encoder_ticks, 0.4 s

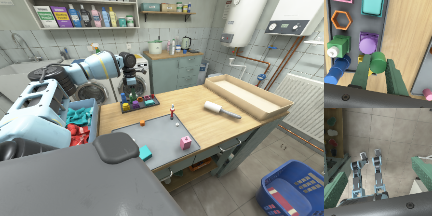R joints 144 42 -73 109 -58 114 -103, 388 -191 343, 0 0 -100, 0 -100 0, 110. L joints 140 81 -109 80 94 -94 -27, 445 614 117, -1 -2 -100, -42 -91 2, 26. Torso joints 395. Base. Head 47 38. Camera 177 63 472, 53 58 -62, 73 -68 0
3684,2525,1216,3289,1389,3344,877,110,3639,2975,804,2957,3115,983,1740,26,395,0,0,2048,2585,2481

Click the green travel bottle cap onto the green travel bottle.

3684,2525,1216,3288,1390,3345,877,110,3616,2885,770,2682,3144,1017,1548,1,395,0,0,2048,2585,2481
